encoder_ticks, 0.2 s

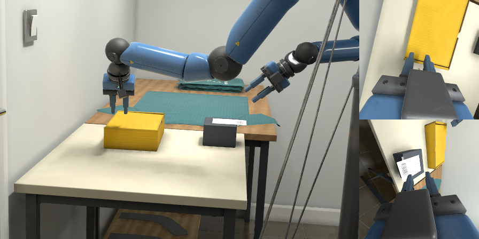R joints -51 -52 140 -32 -46 -45, 271 -116 176, 72 27 -64, 60 22 77, 33. L joints 3 26 73 28 -89 -69, 631 142 131, 18 -46 -87, -93 -38 0, 28. Torso joints 758. Base. Camera -187 1817 510, 34 -92 -21, -93 -35 4
1469,1452,3636,1679,1524,1531,33,2085,2345,2874,2367,1038,1260,28,758,0,0,2048

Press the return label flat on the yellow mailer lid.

1487,1454,3636,1695,1532,1508,33,2085,2348,2868,2366,1041,1259,28,758,-10,10,2004
